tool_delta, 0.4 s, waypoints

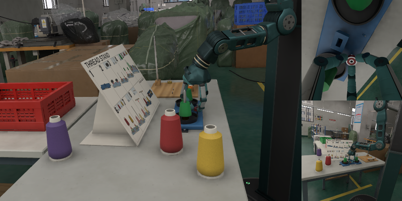R 151 358 1026, 0 100 0, 97 0 -23, 20, tips 0 -19 152, 16 9 151, -15 9 151. Base. Camera 1145, -2 30 95, 100 6 0

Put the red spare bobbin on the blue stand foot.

R500500512500500500485t500507497i491494495m509495496 B500500500
